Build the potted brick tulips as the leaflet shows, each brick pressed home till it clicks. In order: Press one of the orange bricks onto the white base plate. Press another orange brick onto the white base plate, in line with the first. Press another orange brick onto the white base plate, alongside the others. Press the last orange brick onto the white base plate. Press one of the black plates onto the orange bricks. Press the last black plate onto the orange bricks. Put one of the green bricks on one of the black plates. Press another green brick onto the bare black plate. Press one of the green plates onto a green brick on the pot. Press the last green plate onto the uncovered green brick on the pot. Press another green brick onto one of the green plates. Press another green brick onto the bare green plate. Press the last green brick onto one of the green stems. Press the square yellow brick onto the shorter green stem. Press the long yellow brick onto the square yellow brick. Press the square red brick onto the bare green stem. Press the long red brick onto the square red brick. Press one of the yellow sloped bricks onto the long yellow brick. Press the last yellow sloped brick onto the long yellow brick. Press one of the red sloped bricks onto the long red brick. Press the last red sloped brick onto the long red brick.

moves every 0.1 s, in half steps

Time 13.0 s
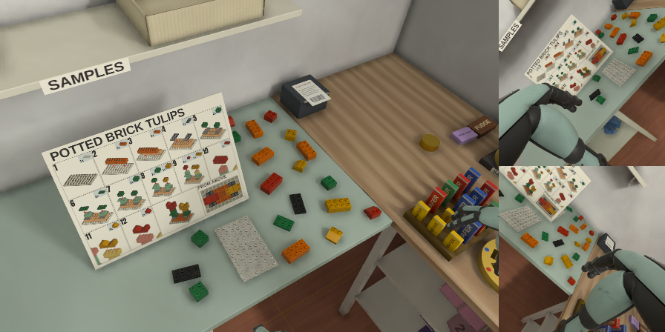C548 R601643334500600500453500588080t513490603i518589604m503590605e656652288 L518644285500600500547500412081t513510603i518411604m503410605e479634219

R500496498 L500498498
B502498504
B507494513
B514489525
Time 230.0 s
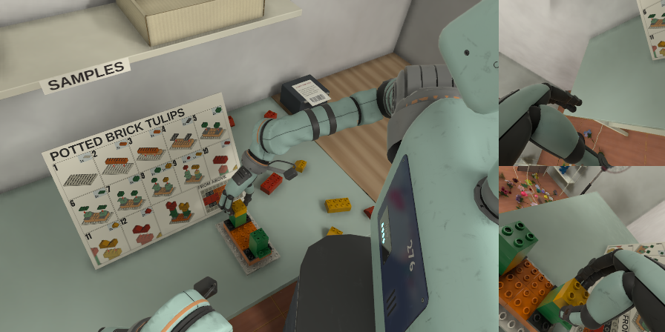C548 R500695388501600499417500444029t514517605i520559605m506558605e587637423 L466646288500600500599500485081t513510603i518411604m503410605e482595210

R503496499t500498500i500502500m500502500
Rt500495500i500506500m500505500
Rt499496500i500506500m500506500
Rt499498500i500504500
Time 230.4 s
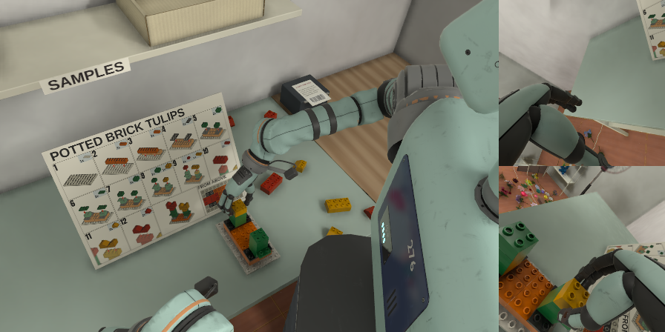C548 R501695388500600499417500444037t514513605i520564605m506563605e587636423 L466645288500600500599500485081t513510603i518411604m503410605e482595210

R501494498t499500500i500501500
R501474498t499501500
R506456501500498500500
R531460506500486500500t500501500
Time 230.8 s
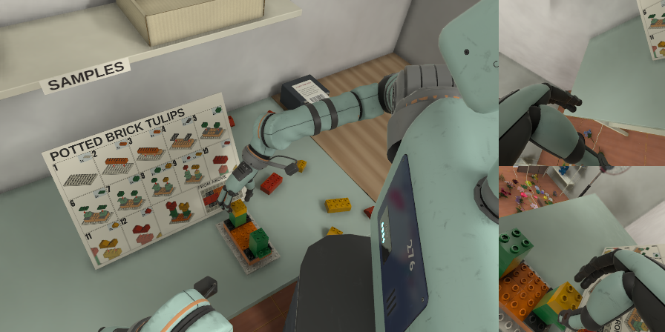C548 R501690388500600499417500444039t513513605i520565605m506565605e587633425 L466646288500600500599500485081t513510603i518411604m503410605e482595210

R557474513500472500500t500497500i500503500m499503500e532446525
R570490519500466500500
R574500519500466500500
R576506520500466500500m500501500
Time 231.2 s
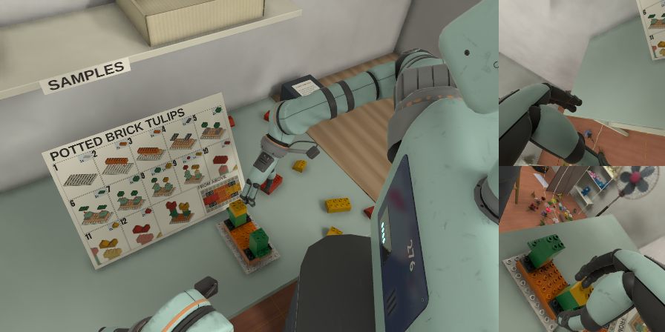C548 R515688392500600499433500426044t512511605i520567605m505568605e595621430 L466645288500600500599500485081t513510603i518411604m503410605e482595210

R576510520500466500500
R574510519500466500500e537472495
R574512519501466498500e534480492
R575514517501466498500
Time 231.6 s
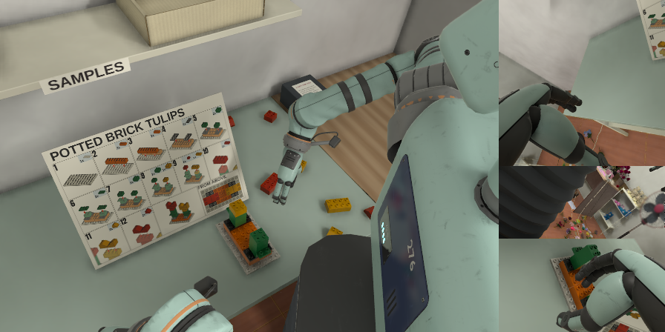C548 R532691397500600499454499411045t512510605i520568605m505568605e604614429 L466646288500600500599500485081t513510603i518411604m503410605e482595210

R574516516500466500500
R573518518502466501500
R572518520503466499500
R572520520501466498500
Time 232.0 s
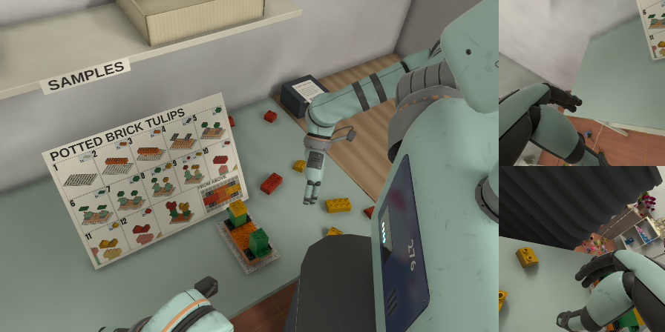C548 R548695401500600500479500402045t512510605i520568605m505568605e610611427 L466646288500600500599500485081t513510603i518411604m503410605e482595210

R573522518501466498500
R571526517500466500500
R565530516500466500500
R550534512503470499500
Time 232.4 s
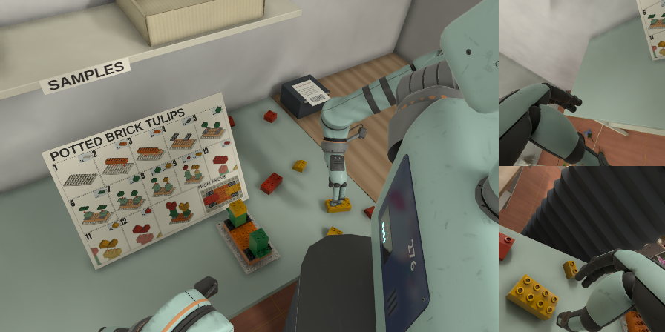C548 R563702405500600499506499400045t512510605i520568605m505568605e613610425 L466646288500600500599500485081t513510603i518411604m503410605e482595210

R536534509503476499500
R519520504501486498500
hold
hold
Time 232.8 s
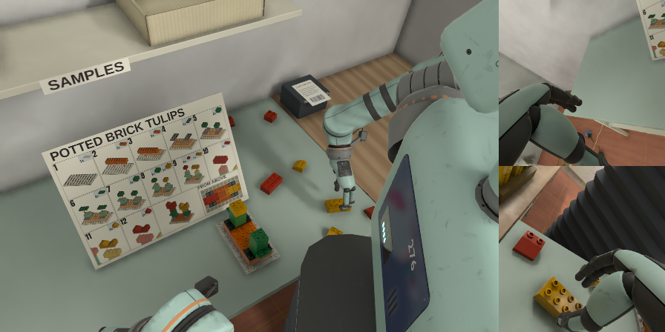C548 R568707407500600500517500401045t513510605i520568605m505568605e613613424 L466646288500600500599500485081t513510603i518411604m503410605e482595210

hold
hold
R504506497
R505516496
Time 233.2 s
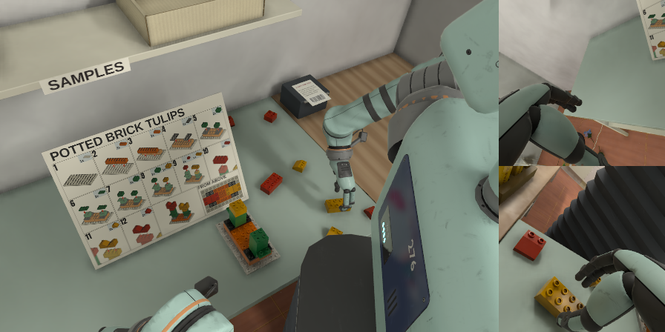C548 R569708406500600500517500401045t513510605i520568605m505568605e613614424 L466646288500600500599500485081t513510603i518411604m503410605e482595210

R502524497
R501526498t500503500i500497500m500497500
R501520498t500505500i500495500m500495500
R501512498t500505500m500495500
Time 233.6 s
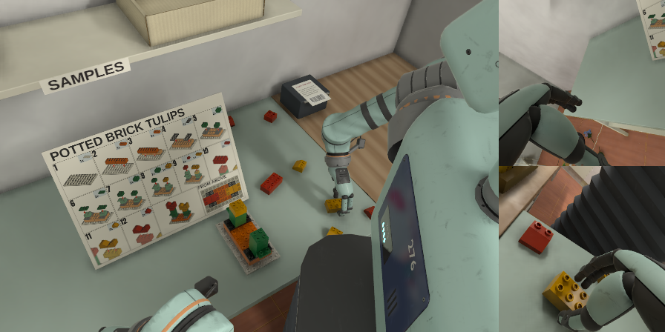C548 R569714406500600500517500401039t513513605i520565605m505565605e612619422 L466646288500600500599500485081t513510603i518411604m503410605e482595210

R501504498t500505500i500495500m500495500
Rt500504500i500496500m500495500
Rt500504500i500496500m500495500
Rt500504500i500496500m500495500
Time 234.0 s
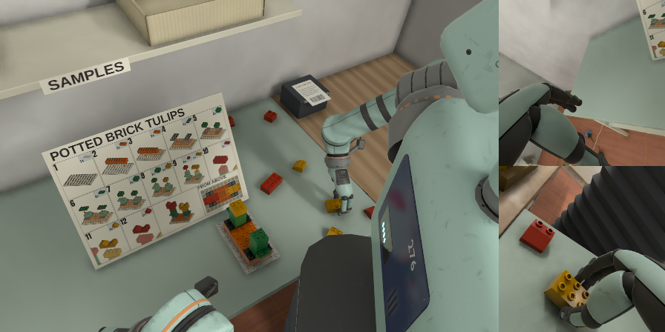C548 R569714406500600500517500401030t513517605i520560605m505559605e612619422 L466646288500600500599500485081t513510603i518411604m503410605e482595210

Rt500499500i500496500m500497500
Rt500502499i500501500m500499499
Rt501512497i500497499m500495498
Rt502523494i499493498m500491497
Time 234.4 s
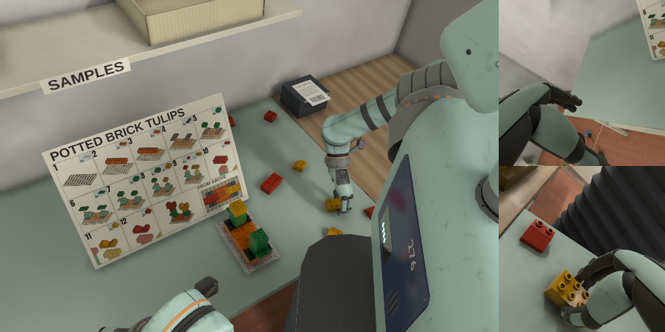C548 R569714406500600500517500401028t513518604i520559605m505558605e612619422 L466646288500600500599500485081t513510603i518411604m503410605e482595210

R501494498500502500500t502528491i499488497m500487495
R497474498500508500500t502526492
R491450495500514500500i498487497m499486495
R475438491500524500500
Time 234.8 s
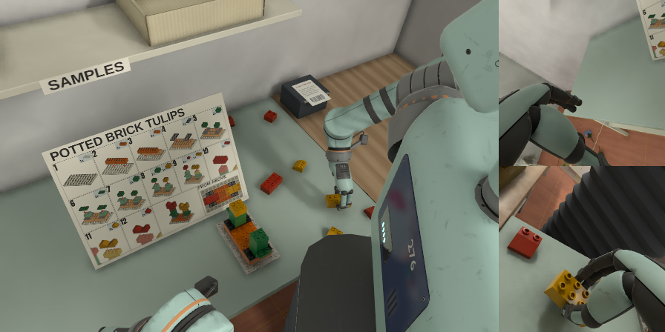C548 R567707406500600500509500400026t513520604i520558605m506558605e613615423 L466646288500600500599500485081t513510603i518411604m503410605e482595210

R456438484500534500500t502526491
R442444481500536500500
R433452481500536500500
R428460478499538502500
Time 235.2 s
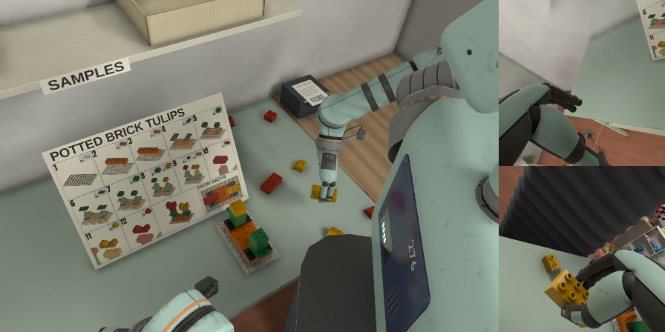C548 R553696402501600501481501402026t513520604i519558605m505558605e613609425 L466646288500600500599500485081t513510603i518411604m503410605e482595210

R424464476499538502500
R424468476500536500500
R421472477500536500500
R421476477499538502500e470522508
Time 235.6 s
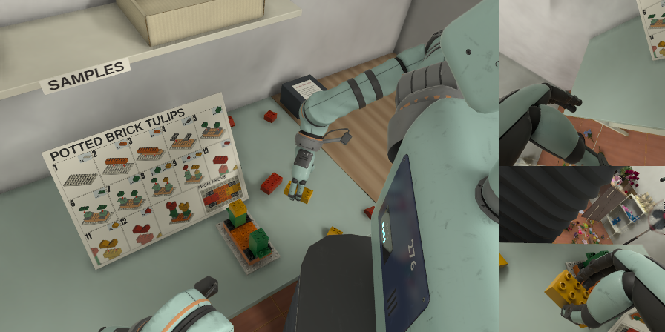C548 R536690397501600500454501411026t513520604i519559605m505558605e607610429 L466646288500600500599500485081t513510603i518411604m503410605e482595210

R421478477499538502500e469528506
R420480476499538502500e462532506
R420484476499538502500e459538504
R420486476502536501500e458550497
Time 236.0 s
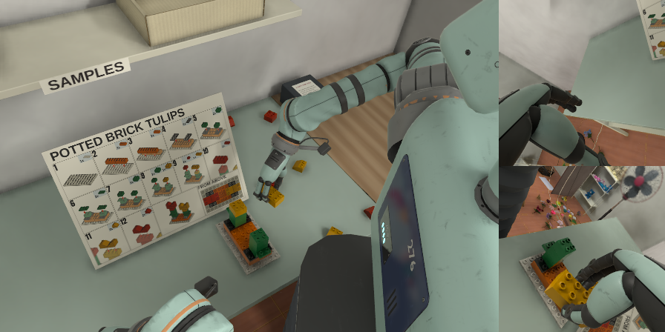C548 R517686392501600500430501428026t513520604i519559605m505558605e598617430 L466646288500600500599500485081t513510603i518411604m503410605e482595210

R421490474502536501500
R430496477499532502500
R445500483499528502500
R471500491
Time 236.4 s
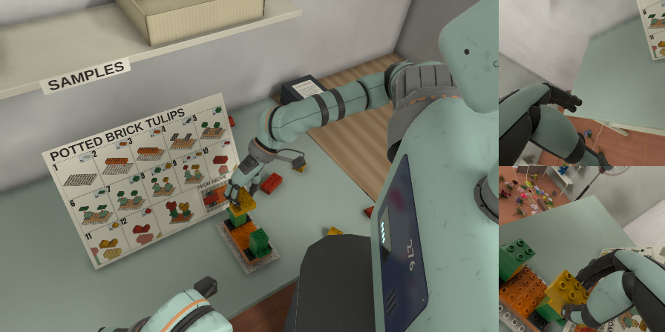C548 R503686388501600499416500446026t513520604i519559605m505558605e589629427 L466646288500600500599500485081t513510603i518411604m503410605e482595210

R493498496502504501500
hold
hold
hold
hold
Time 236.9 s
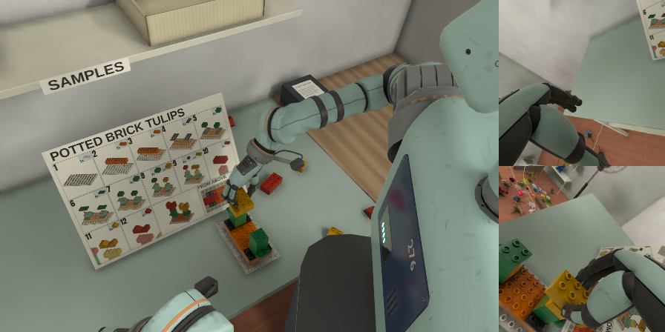C548 R503686388501600500416501446026t513520604i519559605m505558605e588630427 L466645288500600500599500485081t513510603i518411604m503410605e482595210

R501498498
hold
R504498497
hold
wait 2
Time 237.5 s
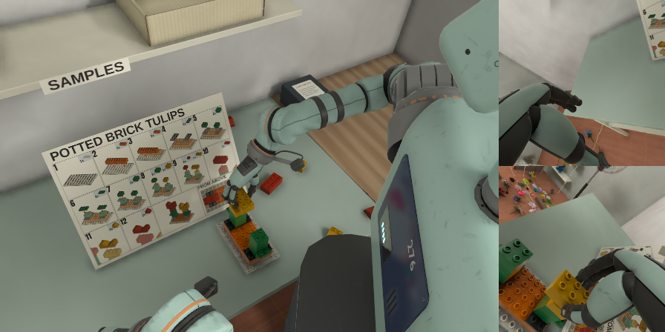C548 R503686388501600500416501446026t513520604i519559605m505558605e589630427 L466646288500600500599500485081t513510603i518411604m503410605e482595210

R496506500496496500500
R493516501493494501500
R490514501496496503500
R494508499499498502500
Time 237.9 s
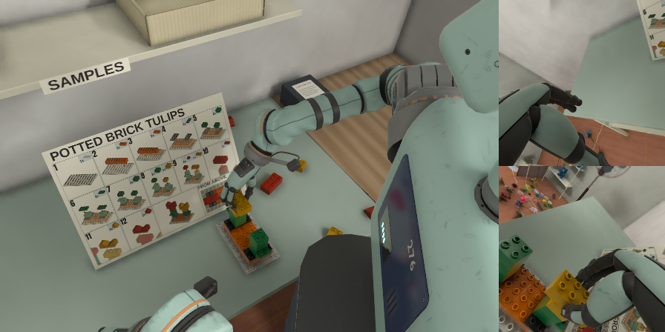C548 R502689388500600497417499444026t513520604i519559605m505558605e587631427 L466646288500600500599500485081t513510603i518411604m503410605e482595210

R498502499
hold
hold
hold
R501506498t502531488i499484495m499484494
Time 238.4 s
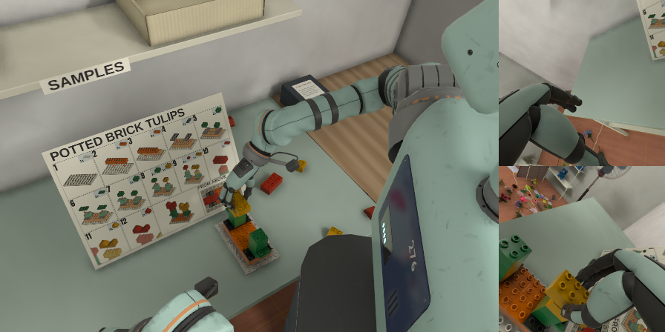C548 R501689388500600496418498443026t513520604i519558605m505558605e586631427 L466646288500600500599500485081t513510603i518411604m503410605e482595210

R501512498t502532487m499483493
R503518499
R503524499t504533486
hold
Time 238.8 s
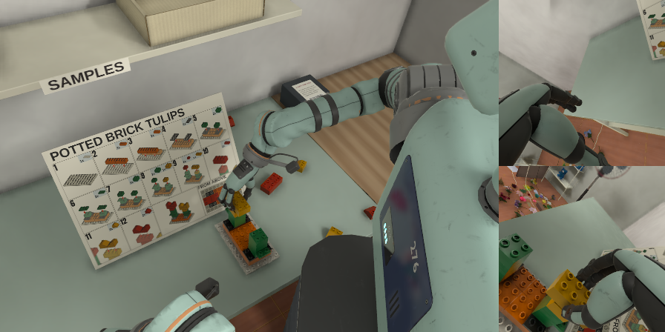C548 R501690388499600497417497444025t512519604i520557605m504557604e586632426 L467645288500600500599500485081t513510603i518411604m503410605e482595210

hold
hold
R503508502t504532488i499486496m500486495
R503498502t503531488i499487496m500487495
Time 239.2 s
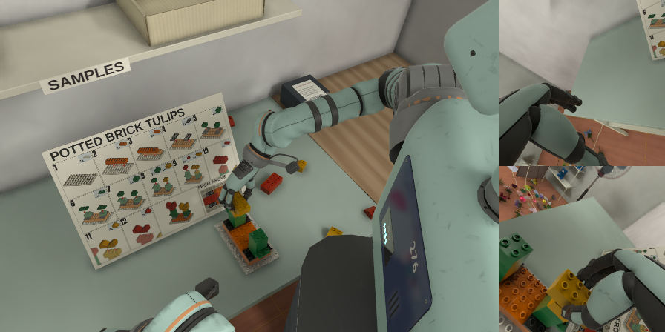C548 R501690388499600497418498443025t512519604i520557605m504557604e586632426 L467646288500600500599500485081t513510603i518411604m503410605e482595210

R502494501t503529489
R504490500i498488496m500487495
R513486501t503528490
R520482497
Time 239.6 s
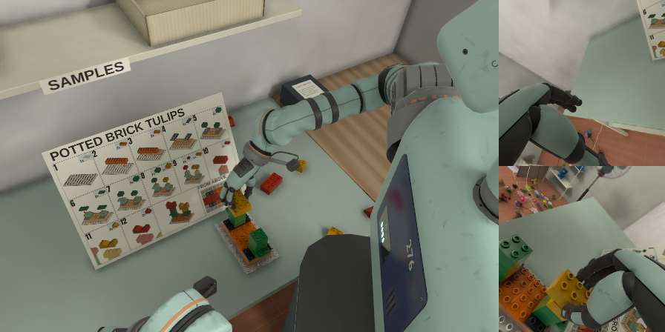C548 R501689388500600496418498443025t513519604i520558605m504557604e587630427 L466646288500600500599500485081t513510603i518411604m503410605e482595210

R515486497
hold
R501498498t502527491i499488497m500488496
hold
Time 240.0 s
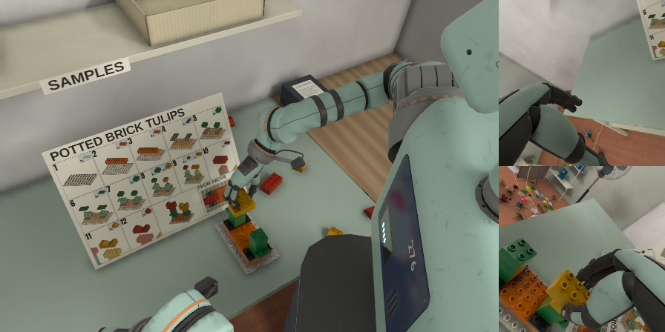C548 R503688388500600497418498444026t513519604i519558605m504557605e589629428 L466646288500600500599500485081t513510603i518411604m503410605e482595210

R501498498
R497500496502498501500m500487495e498512495
R493504496503498504500
R492506498
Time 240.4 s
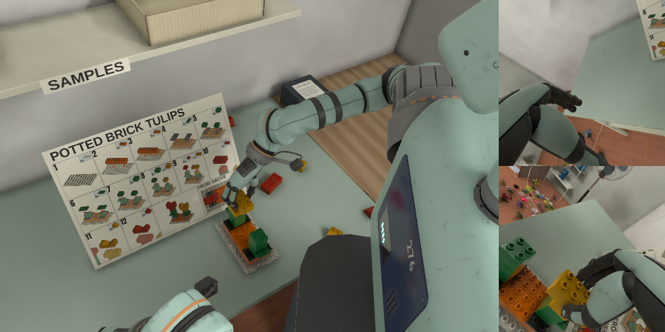C548 R503688388499600497418498443026t513519604i520558605m505558605e588631427 L466646288500600500599500485081t513510603i518411604m503410605e482595210

R491506500
R491508500
R492508498
hold
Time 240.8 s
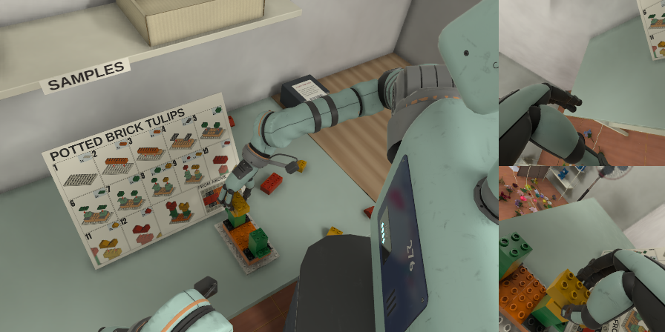C548 R500690388499600497418497443026t513519604i520558605m505557605e586633426 L466645288500600500599500485081t513510603i518411604m503410605e482595210

hold
hold
R503506499t503530489i499486496m500485494
R503512499t503533487i498485495m500484493
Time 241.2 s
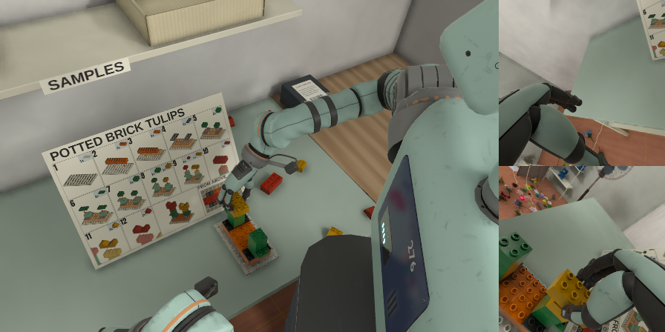C548 R500691388498600497418497443025t513519604i520558605m505557605e586633426 L466646288500600500599500485081t513510603i518411604m503410605e482595210

R503516499i498484495
R503518499t503533486
R503518499t504534486
Rm499485494
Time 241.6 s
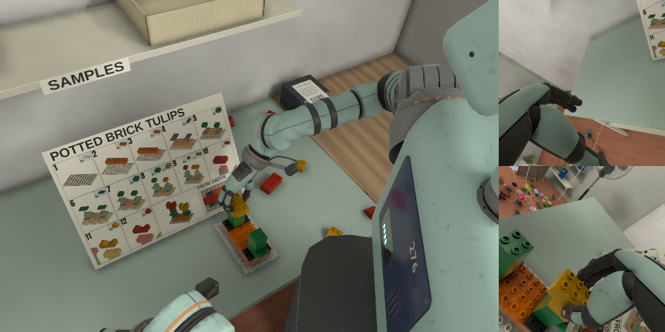C548 R500692388498600498418497443025t512519604i519557605m505557604e586634425 L467645288500600500599500485081t513510603i518411604m503410605e482595210

hold
hold
R502506501t502518495i499492498m500492498
R502498501t501500500i500500501m501500500
R503498499t500499500i500501500m501500500
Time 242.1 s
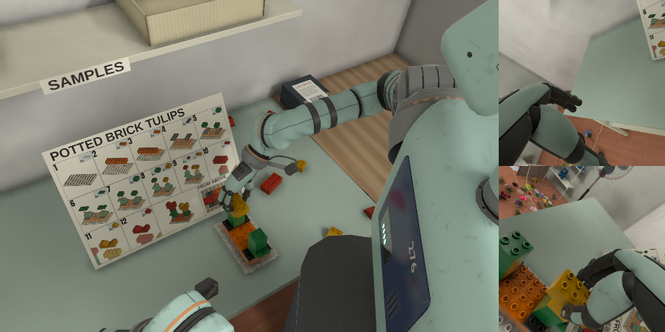C548 R500691388498600498418497443027t513518604i519558605m505558604e586633426 L466646288500600500599500485081t513510603i518411604m503410605e482595210

Rt500499500i500501500m500501500
Rt500499500i500502500m500502500
Rt500498500i500503500m500502500
Rt500495500i500506500m500506500
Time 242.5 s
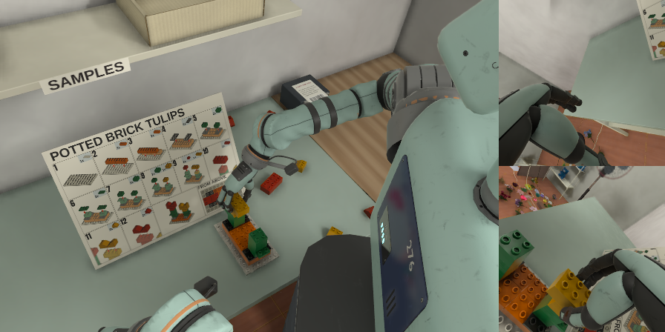C548 R500692388499600498418497443031t513516604i520561605m505560604e586633426 L466645288500600500599500485081t513510603i518411604m503410605e482595210

Rt500496500
R500492500t500498500i500502500
R500472500m500501501
R503452504500502500500t500501500
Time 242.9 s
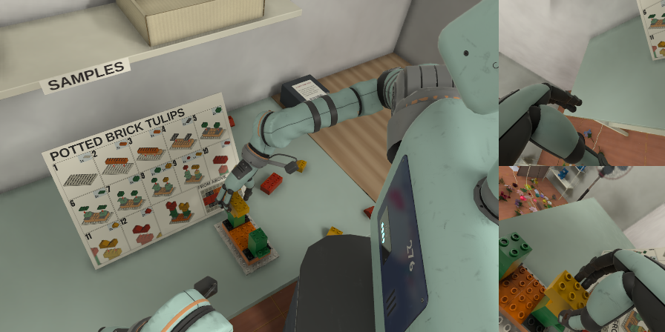C548 R500690388499600497418497443039t513513604i520565605m505565605e586632427 L466646288500600500599500485081t513510603i518411604m503410605e482595210

R508440523500512500500
R515438547500522500500t500498500i500503500m500503500e531452518
R520456571500528500500t500497500i500504500e543454510
R523476591500530500500e545456505
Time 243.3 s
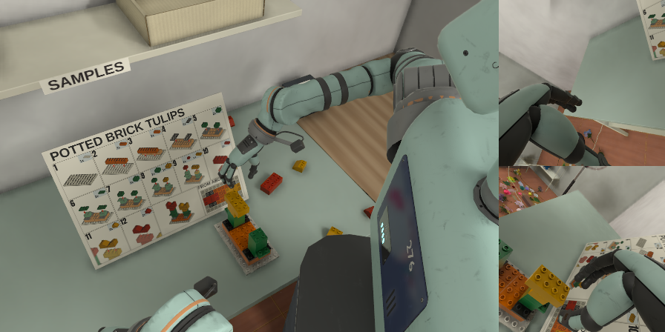C548 R502677398498600498411497455042t513512604i520566605m505567605e592622430 L466646288500600500599500485081t513510603i518411604m503410605e482595210

R524490601503530499500e543462501
R526498602503530499500e539472496
R525506599501530498500e532484493
R525510599501530498500
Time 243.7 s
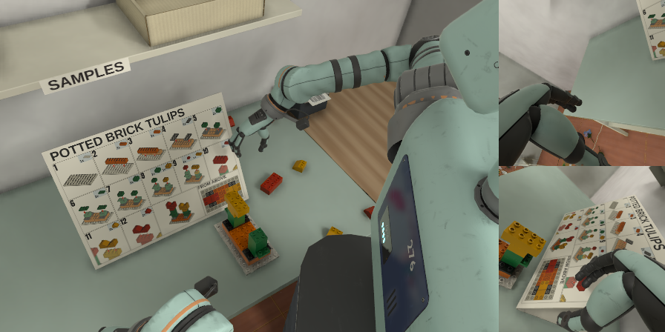C548 R508677420499600498403498477044t513511604i520568605m505568605e601615430 L466646288500600500599500485081t513510603i518411604m503410605e482595210

R524514601502530501500
R525518599503530499500
R527520600503530499500
R525522599503530499500
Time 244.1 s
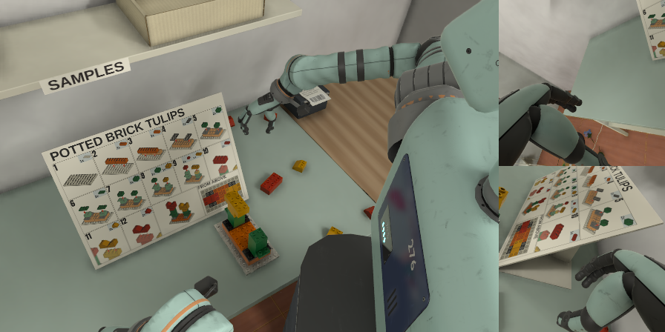C548 R513681443498600499400498499044t513511604i520568605m505568605e603615429 L466646288500600500599500485081t513510603i518411604m503410605e482595210

R526526597503530499500
R524528596501530498500
R524530596501530498500e481530496
R525532594503530499500
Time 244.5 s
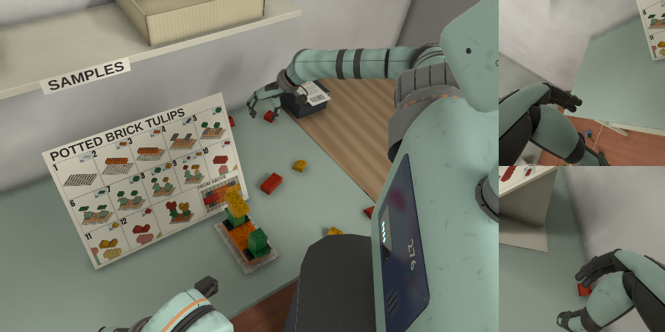C548 R518688465499600499402499522044t513511604i520568605m505568605e601619428 L466646288500600500599500485081t513510603i518411604m503410605e482595210

R524536592503532499500
R523540591503532499500
R521546585503530499500
R520548578501528498500
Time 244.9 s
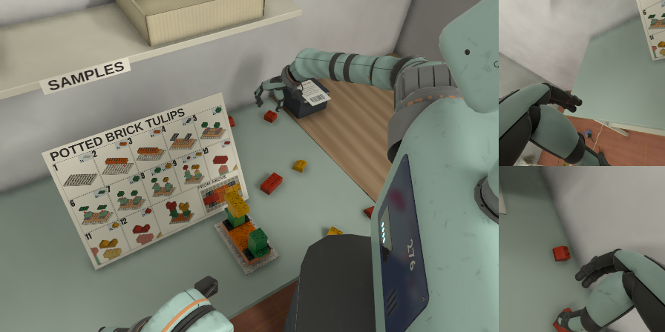C548 R522697485499600499410499544044t513511604i520568605m505568605e591627428 L466645288500600500599500485081t513510603i518411604m503410605e482595210

R516548557502524497500
R509546533504518497500
R506528515503510499500
hold
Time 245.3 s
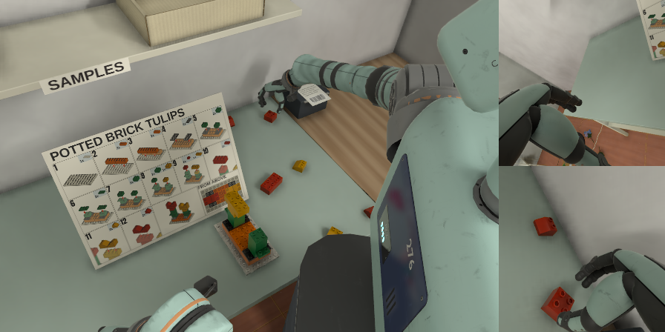C548 R524706494500600499417500556044t513511604i520568605m505568605e581632427 L466646288500600500599500485081t513510603i518411604m503410605e482595210

hold
hold
hold
hold
R499496497
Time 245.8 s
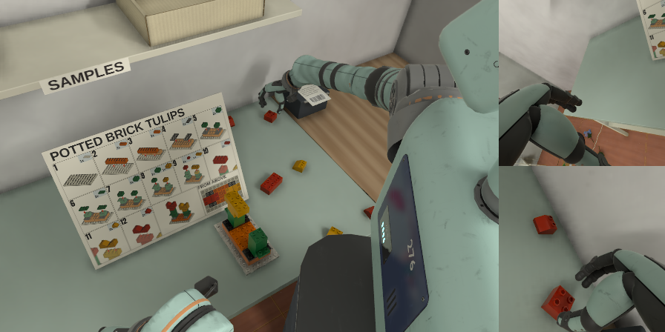C548 R525707494500600500417500556044t513511604i520568605m505568605e580633427 L466646288500600500599500485081t513510603i518411604m503410605e482595210

hold
hold
hold
R501506498500498500500
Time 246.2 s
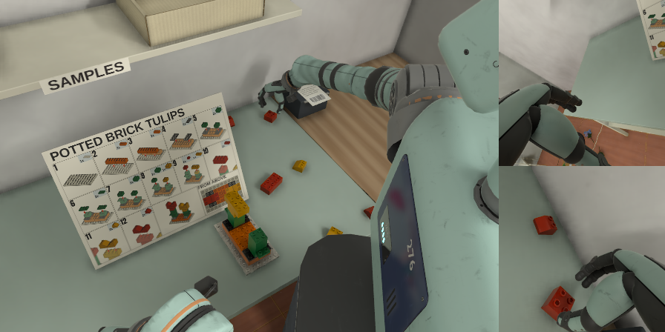C548 R524707494500600500417500556044t513511604i520568605m505568605e581633427 L466645288500600500599500485081t513510603i518411604m503410605e482595210

R501516498500496500500
R504524497500496500500
R502526497t500504500i500497500m500497500
R501520498t500506500i500495500m500495500
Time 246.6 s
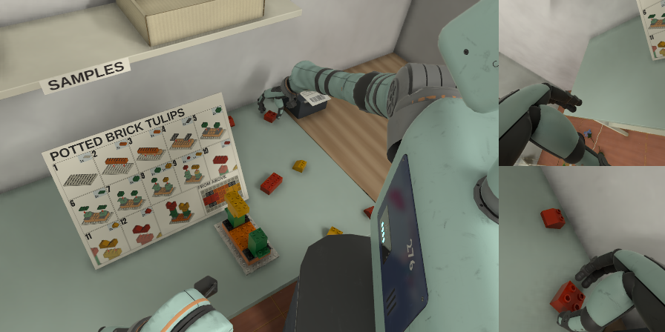C548 R524713494500600500416500554042t513512604i520567605m505567605e575636426 L466646288500600500599500485081t513510603i518411604m503410605e482595210

R501512498
R502504497t500505500i500495500m500495500
Rt500504500i500495500m500495500
Ri500495500m500495500
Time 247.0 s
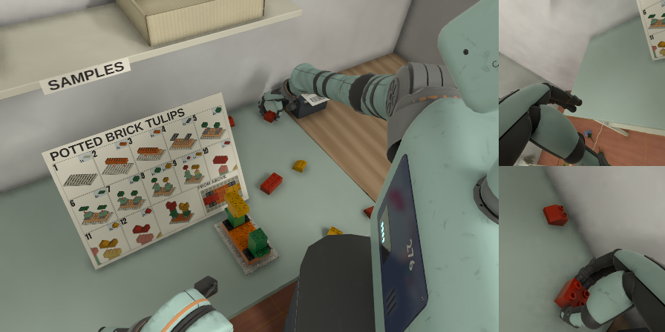C548 R525714494500600500416500554030t513518604i520561605m505561605e572636425 L466646288500600500599500485081t513510603i518411604m503410605e482595210

R501496498t500503500i500495500m500495500
Rt500499500i501500500m500499500
Rt501510498i500496499m500496498
Rt502520495i499492498m500492497
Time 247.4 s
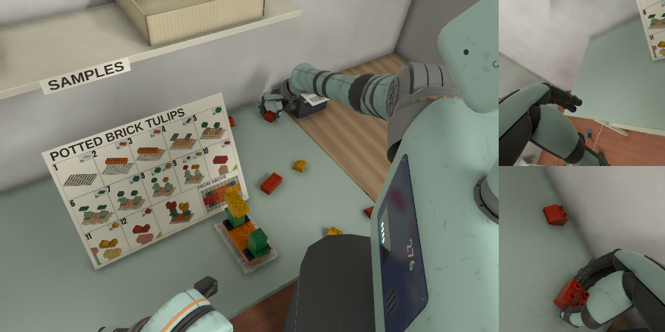C548 R524714494500600500416500554028t513518604i520559605m505559605e572636425 L466646288500600500599500485081t513510603i518411604m503410605e482595210

Rt503528491i498488497m500488495
Rt502526492
Rt502526491i499486496m499486495
hold
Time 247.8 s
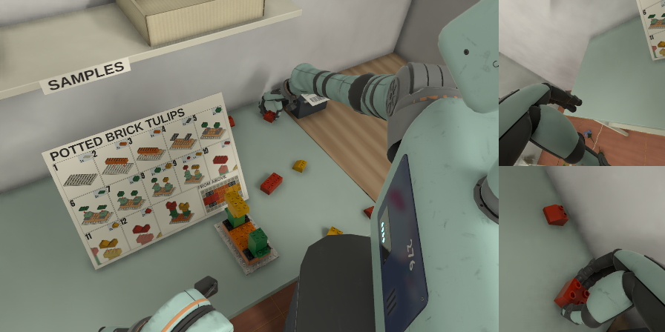C548 R524714494500600500416500554026t513520604i520559605m505558605e572636425 L466646288500600500599500485081t513510603i518411604m503410605e482595210

R504494497
Rm500487495
hold
R501496498
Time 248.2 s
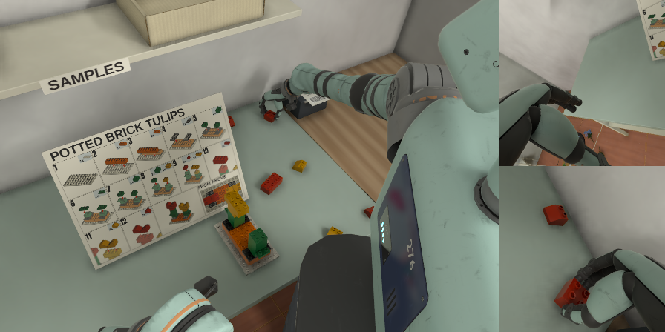C548 R525714494500600500416500554026t513520604i520559605m505558605e573636425 L466646288500600500599500485081t513510603i518411604m503410605e482595210

hold
R502482497500498500500
R501458494500494500500
R502436485500488500500
